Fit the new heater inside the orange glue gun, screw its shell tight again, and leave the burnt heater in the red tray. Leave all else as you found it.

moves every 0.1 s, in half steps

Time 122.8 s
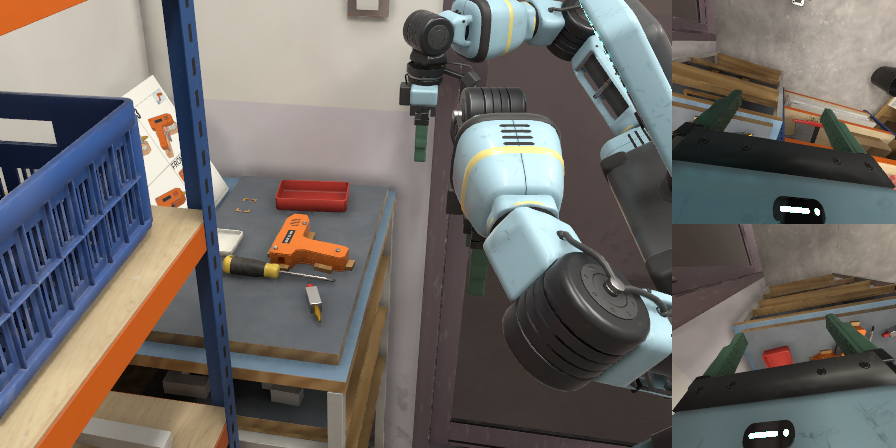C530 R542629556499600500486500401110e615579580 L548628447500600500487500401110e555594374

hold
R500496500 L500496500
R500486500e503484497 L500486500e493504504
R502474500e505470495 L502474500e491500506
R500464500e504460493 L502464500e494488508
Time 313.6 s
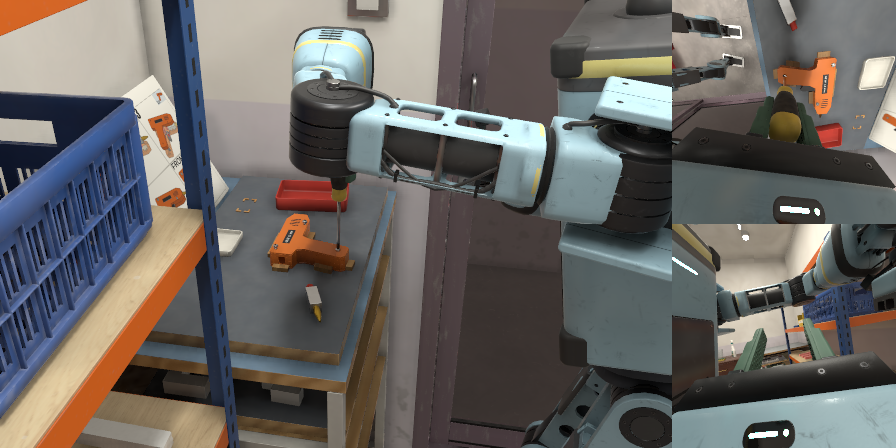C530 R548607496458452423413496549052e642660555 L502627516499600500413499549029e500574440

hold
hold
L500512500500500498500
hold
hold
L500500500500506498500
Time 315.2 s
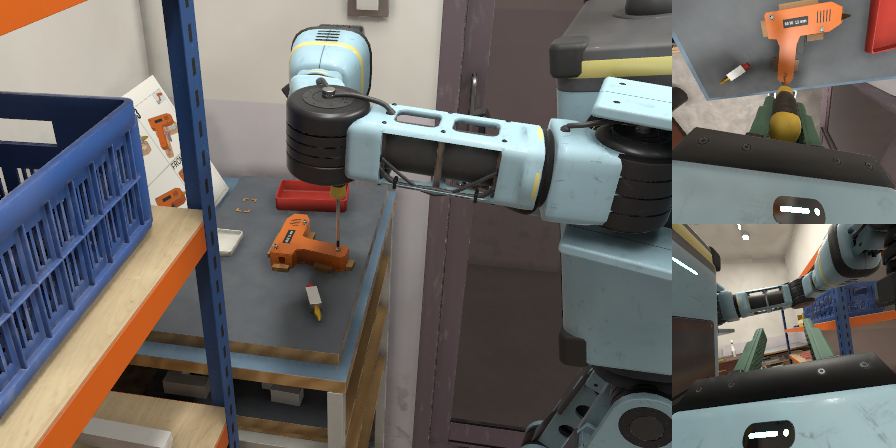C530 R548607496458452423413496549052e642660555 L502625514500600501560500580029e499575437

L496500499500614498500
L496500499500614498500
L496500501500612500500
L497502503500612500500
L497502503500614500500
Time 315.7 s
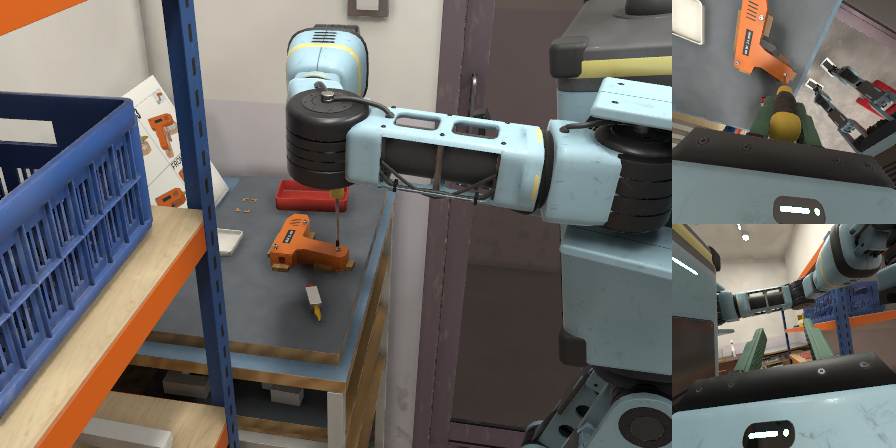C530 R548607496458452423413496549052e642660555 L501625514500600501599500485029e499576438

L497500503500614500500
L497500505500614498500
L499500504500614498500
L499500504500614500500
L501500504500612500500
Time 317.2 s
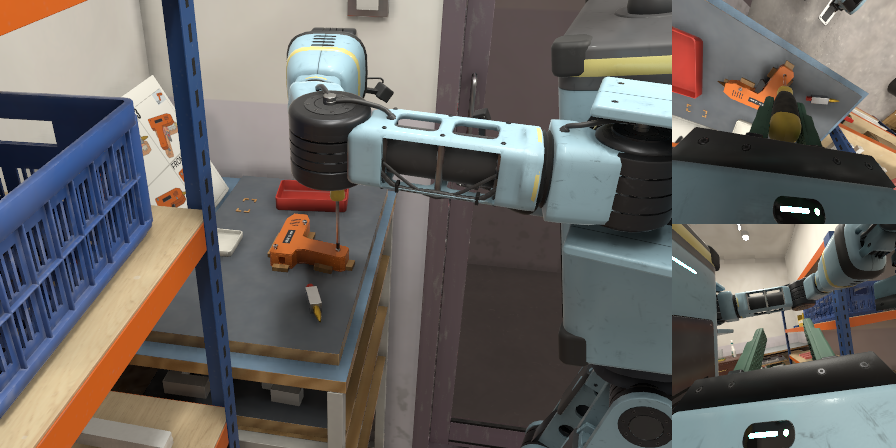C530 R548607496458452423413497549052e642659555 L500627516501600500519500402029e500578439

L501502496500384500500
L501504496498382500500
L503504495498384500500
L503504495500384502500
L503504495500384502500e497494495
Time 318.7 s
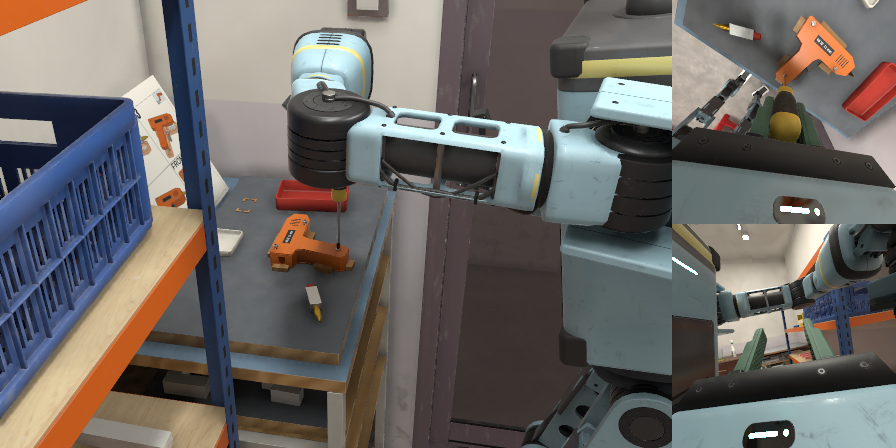C530 R548607496458452423413497549052e642660555 L503627515499600501469499595029e500577439

L499504504500384500500e503492505
L499504504500392500500
L499504502500432500500
L500504500500478500500
L500504500500496500500
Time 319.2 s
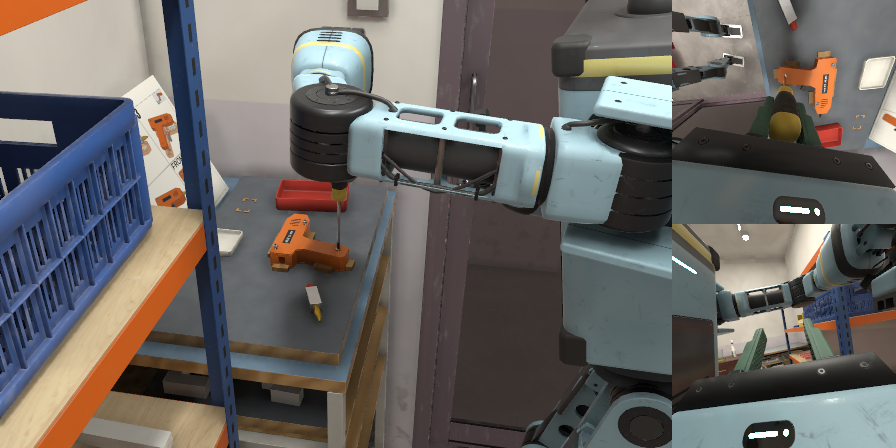C530 R548607496458452423413497549052e642659555 L502627516499600500413499549029e500575439

hold
hold
L500496500500506500500
L500490498500520500500
L501488498500558500500
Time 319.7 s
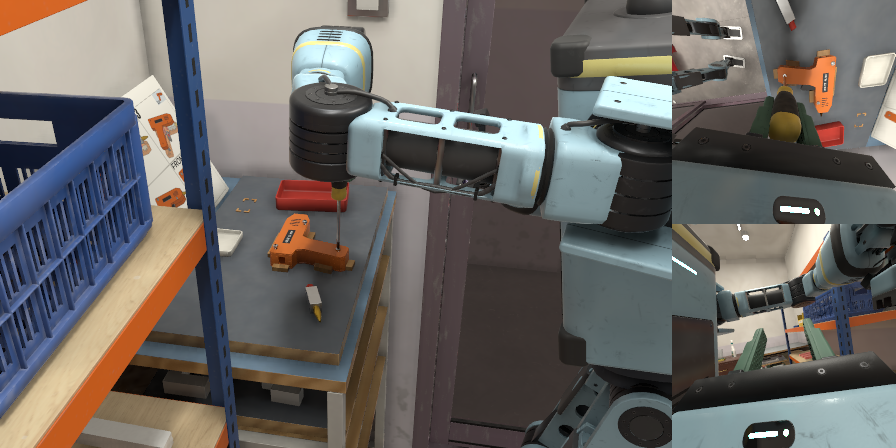C530 R548607496458452423413497549052e642660555 L502627516499600500415499552029e500575439

L503494497498594499500
L501500496498608499500
L499500496500612500500
L499500494500614500500
L499500494500614500500
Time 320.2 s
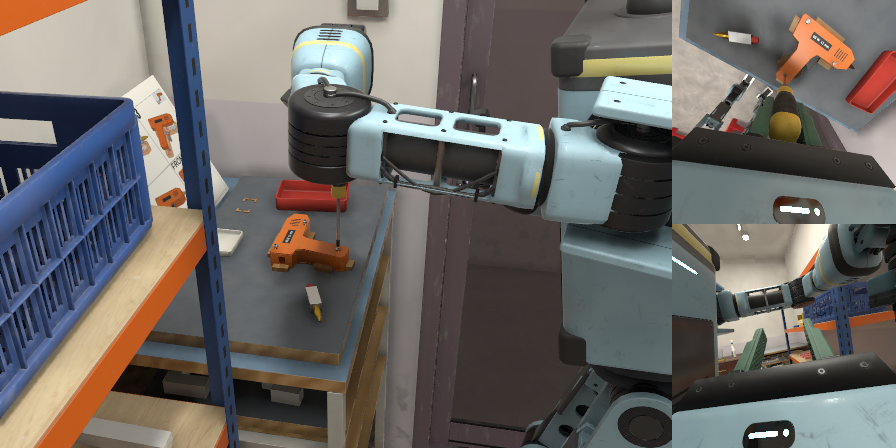C530 R548607496458452423413496549052e642659555 L503625515499600500500500600029e500575438

L497500497500614498500
L495500497500614498500
L495500497500612500500
L496500499500612500500
L496500501500612498500
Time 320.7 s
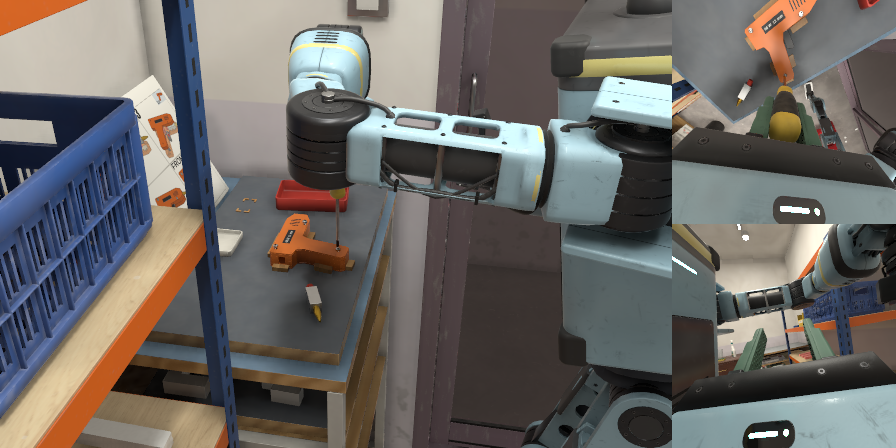C530 R548607496458452423413497549052e642659555 L501625514500600501588500548029e500576437

L496500501500614498500
L496500501500614500500
L497500503500614500500
L497500505500614498500
L497500505500614498500
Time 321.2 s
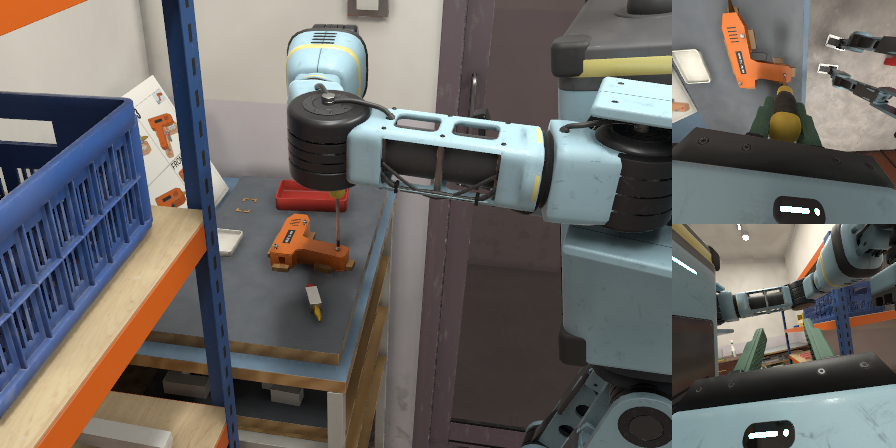C530 R548607496458452423413497549052e642659555 L501625514501600500589500454029e500577438

L497500505500614500500
L499498504500614500500
L501498504500614500500
L501500504500614498500
L503500505500612498500
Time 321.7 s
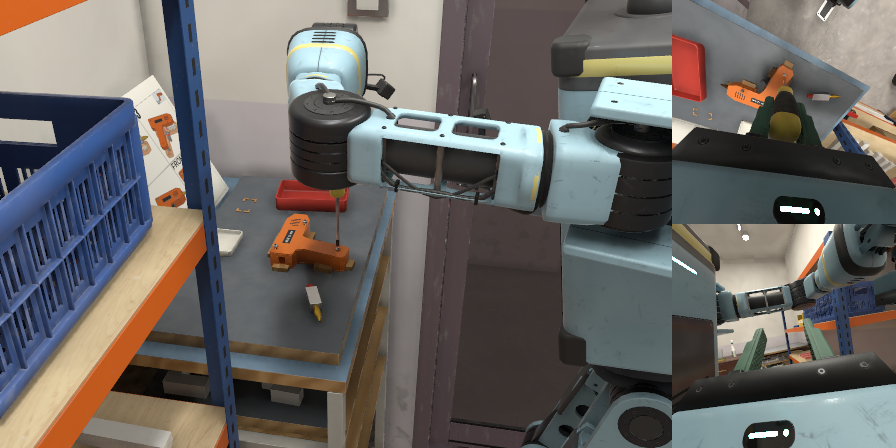C530 R548607496458452423413497549052e642659555 L500625516501600500491500400029e500578440

L503502505500606500500
L502508501500566500500
L502514500500516500500
L498510499500456500500
L497502497500408500500
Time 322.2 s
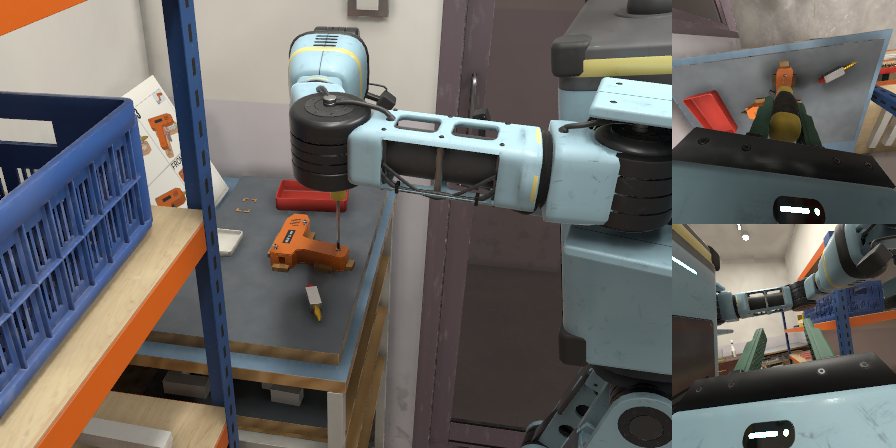C530 R548607496458452423413496549052e642659555 L501627516500600499457500410029e500579440

L497502495500388500500
L497502495500384500500e496494493
L499502494500384500500
L501504494499386502500
L501502496499386502500
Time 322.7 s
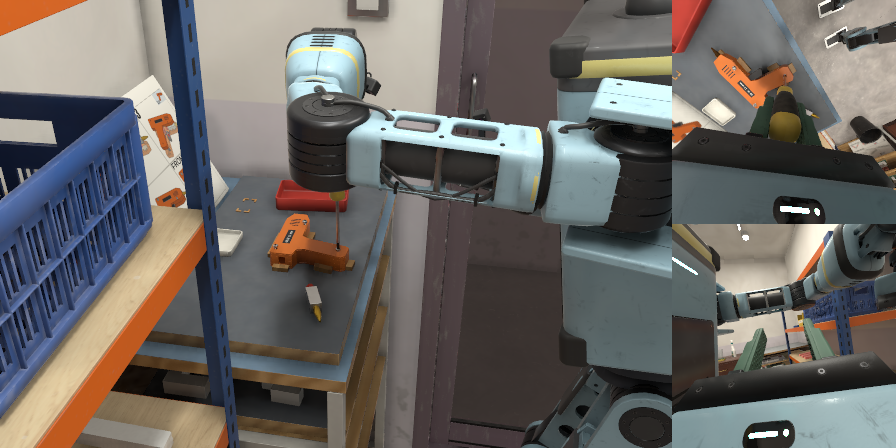C530 R548607496458452423413497549052e642660555 L500627515501600500558500419029e500578438

L501504496500384500500
L503502495500384500500
L503502495500384500500
L503502497498386500500
L506504499498386500500
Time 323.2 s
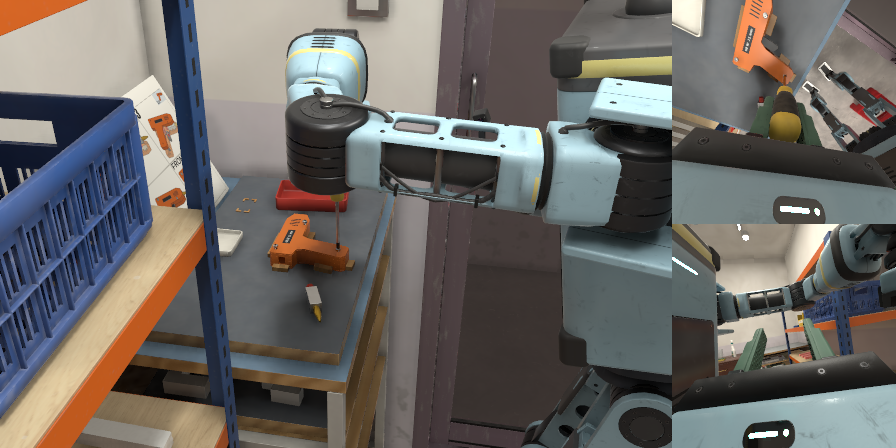C530 R548607496458452423413497549052e642660555 L501627514501600501599499515029e499578437

L506504499499384502500
L504502501500386500500
L504504501500386500500
L505504503498386500500
L503504503498386500500
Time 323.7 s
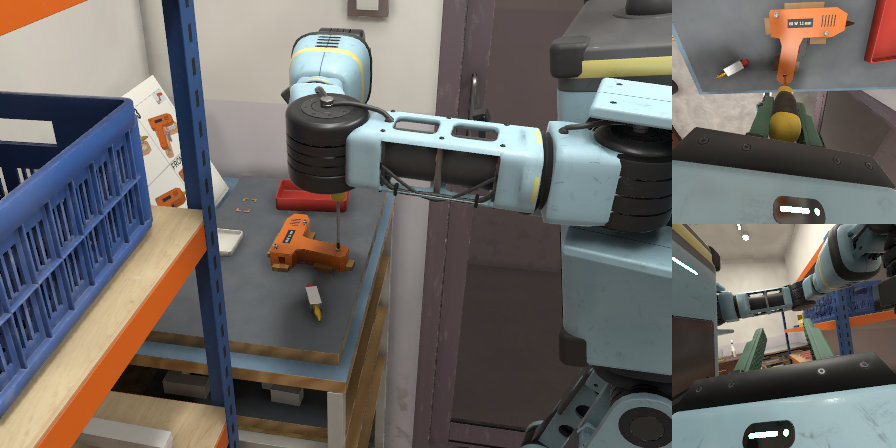C530 R548607496458452423413497549052e642660555 L502627515499600501533499595029e499578438

L503502503500386500500
L501504504500386500500e501494506
L499504504500384500500
L499504504500384500500
L499502504500394500500
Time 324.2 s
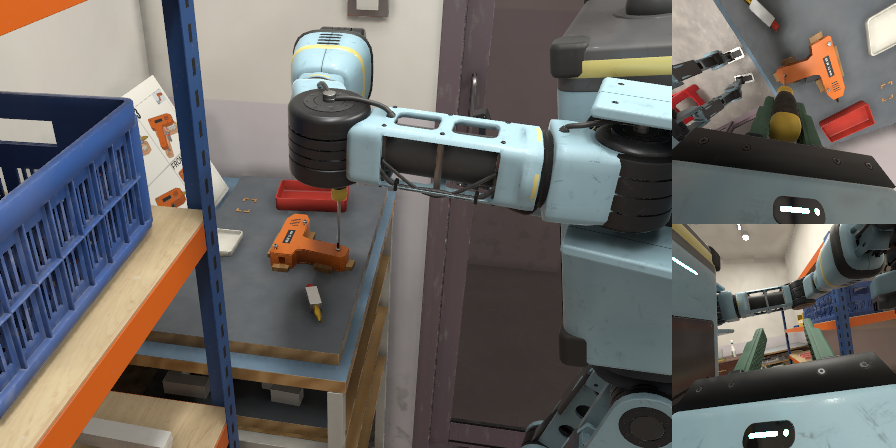C530 R548607496458452423413497549052e642660555 L503627516499600500431499572029e500577439

L499504502500434500500
hold
hold
L500504500500500500500
hold
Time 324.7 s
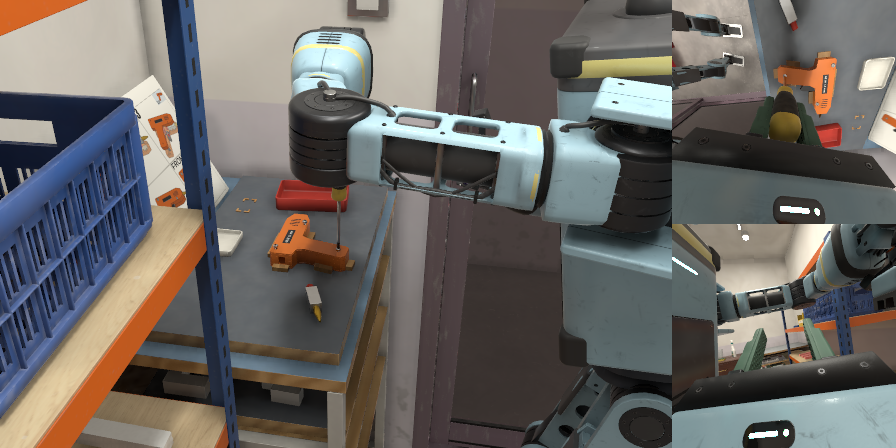C530 R548607496458452423413497549052e642660555 L502627516499600500413499549029e500577439

hold
L500496500498508500500
L500490500498520500500
L501488498500556500500
L503494495500594498500
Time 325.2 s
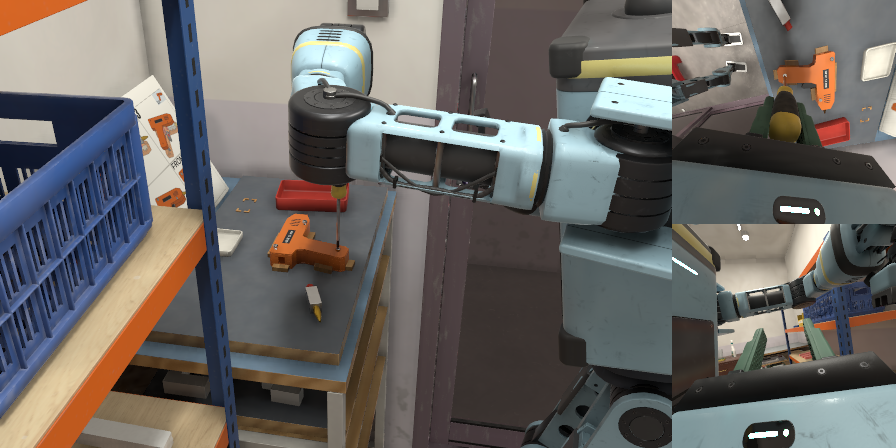C530 R548607496458452423413497549052e642660555 L502625516499600500425499566029e500576439

L501500496500610498500
L499500496500612500500
L499500496500614500500
L499500496500614500500
L497500497500614498500
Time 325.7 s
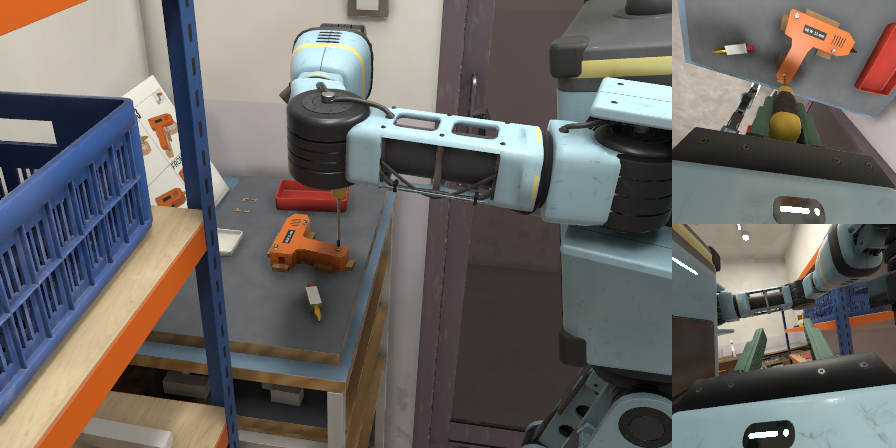C530 R548607496458452423413496549052e642660555 L503625515499600500510500599029e499577438

L495500497500614498500
L495500497500614500500
L495500497500612500500
L496500499500612498500
L494500501500614498500
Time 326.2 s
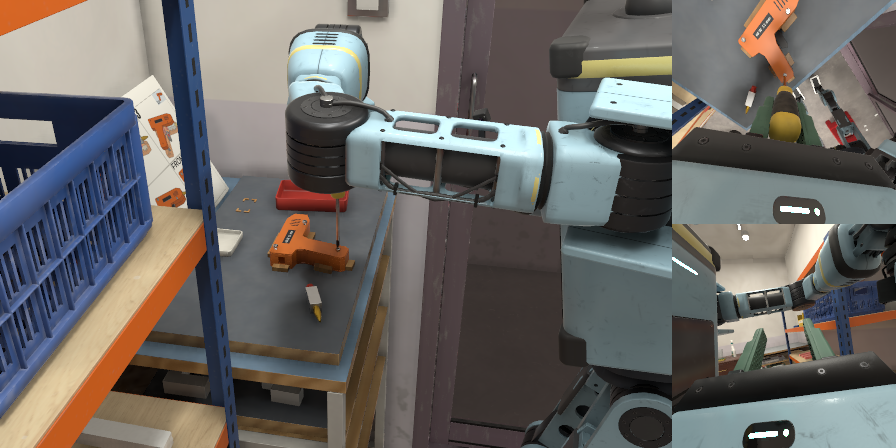C530 R548607496458452423413497549052e642660555 L501625514500600501592500539029e499578437

L497500503500616500500
L497500503500614500500
L497500503500614500500
L497500505500614498500
L499500504500614498500
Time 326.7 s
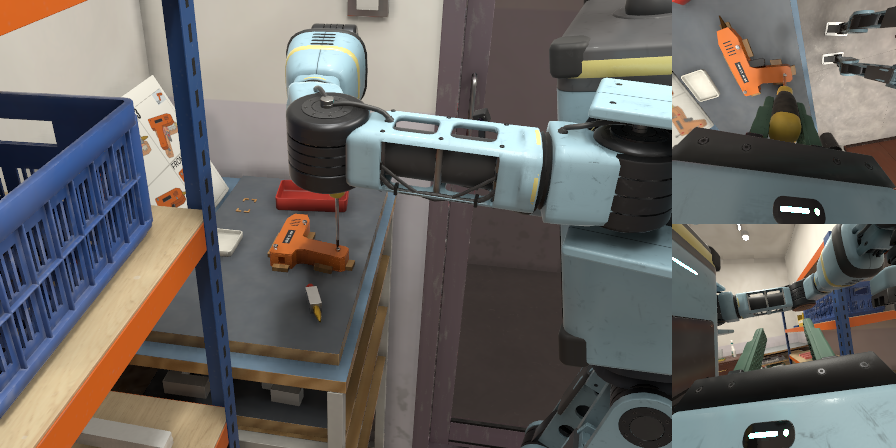C530 R548607496458452423413497549052e642660555 L500625515501600500570499429029e500578439

L499498504500614500500
L501498506500614500500
L501500506500614500500
L503500503500612498500
L503500503500606498500
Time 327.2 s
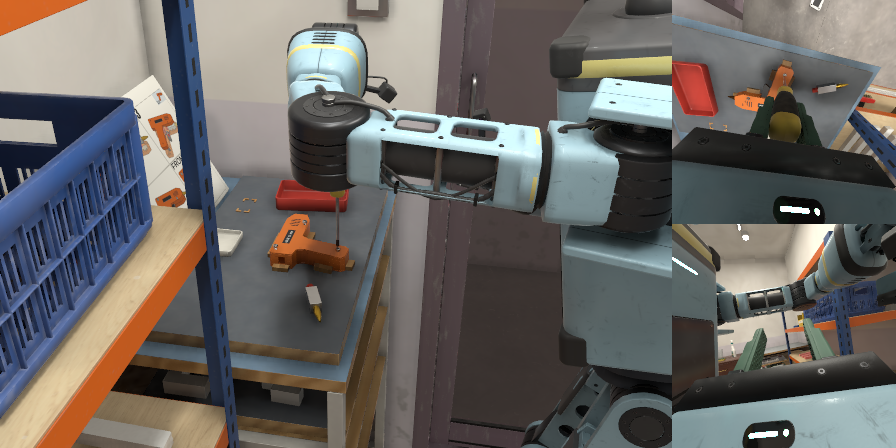C530 R548607496458452423413497549052e642660555 L500625516500600499470500405029e500578440

L503508503500566500500
L500514500500514500500
L500510498500454500500
L497504497500408500500
L497502497500390500500e499494494
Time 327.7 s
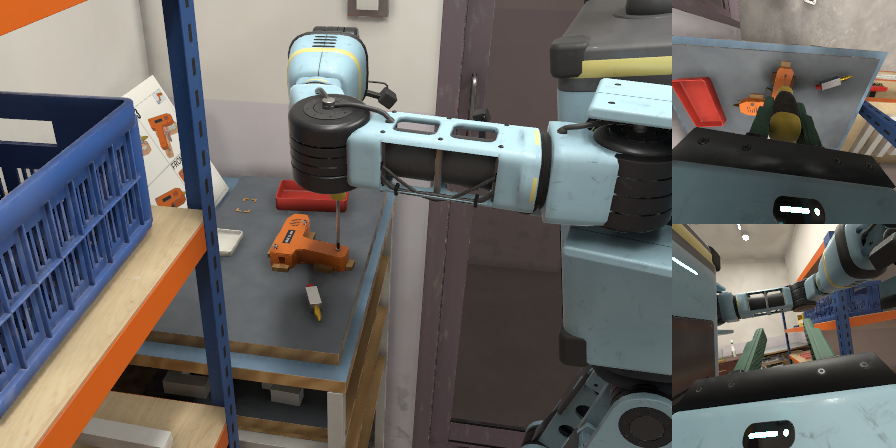C530 R548607496458452423413496549052e642660555 L501627516500600499466500406029e500579440

L497502495500386500500
L499502494500382502500
L501502494500384502500
L501504496500386500500
L501504496500386500500
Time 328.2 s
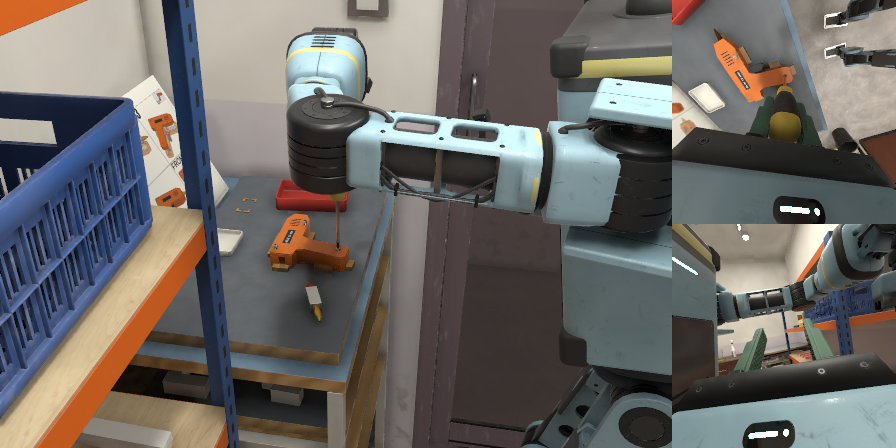C530 R548607496458452423413497549052e642660555 L500627515501600501575500434029e499578438

L503504495500384500500
L503504495500384500500
L503502497500384500500
L506502499498386500500
L506502501498386500500
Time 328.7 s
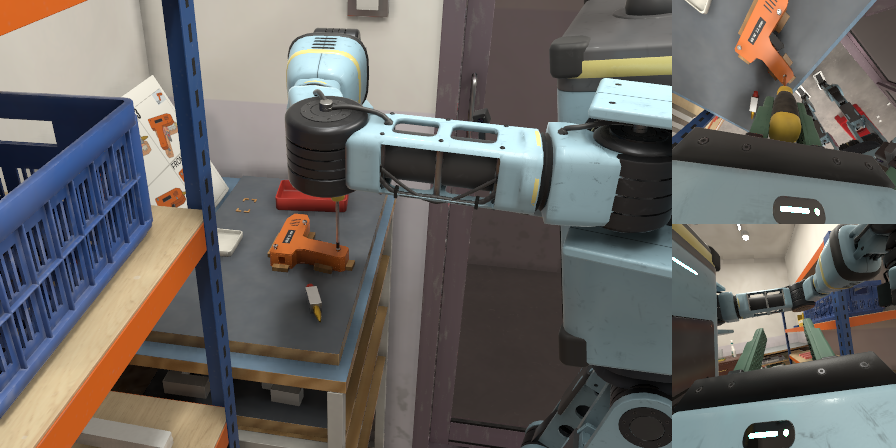C530 R548607496458452423413497549052e642660555 L501627514500600501593499536029e499579437

L506504501500386500500
L504504501500386500500
L505502503500386500500
L503502503500386500500
L503504503500384500500
